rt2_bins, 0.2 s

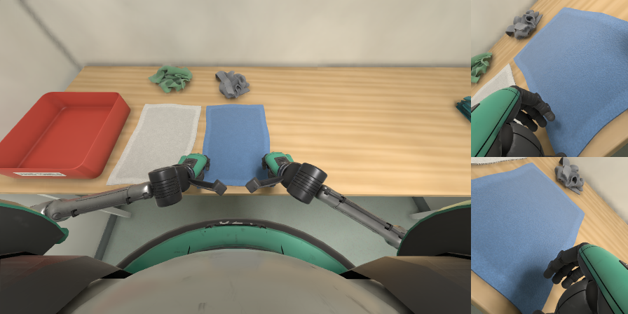R 302 -110 866, 0 0 -100, 99 14 0, 44, tips 15 17 124, 21 76 126, 4 77 125, -12 77 122, -27 79 109. L 298 108 865, 1 0 -100, -99 13 -1, 44, tips 15 -18 124, 21 -77 125, 4 -76 125, -12 -77 122, -28 -79 109. Base. Head 0 57. Camera 93 0 1355, 49 0 -87, 0 -100 0

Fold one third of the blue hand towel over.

0 128 128 123 128 128 128 136 128 128 128 128 128 128 128 128 128 128 128 128 128 128 128 128 128 123 128 128 128 138 128 128 128 128 128 128 128 128 128 128 128 128 128 128 128 128 128 128 128 128
